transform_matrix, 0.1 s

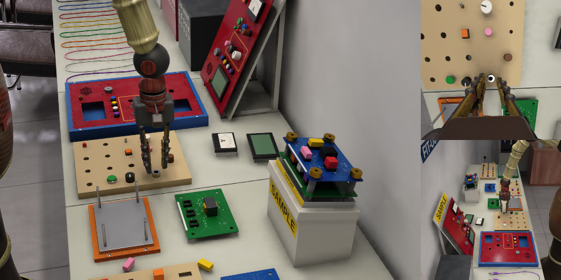R 577 -40 884, 0 0 -100, 97 26 0, 28. Base. Camera 736 -1279 1744, -2 84 -54, 100 3 1
matrix: -0.259 0.966 -0.002 0.577 0.966 0.259 0.000 -0.040 0.000 -0.002 -1.000 0.884; gripper: 0.028
base: 0.000 0.000 0.000

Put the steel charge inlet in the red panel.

matrix: -0.259 0.966 0.000 0.576 0.966 0.259 0.002 -0.039 0.002 0.001 -1.000 0.880
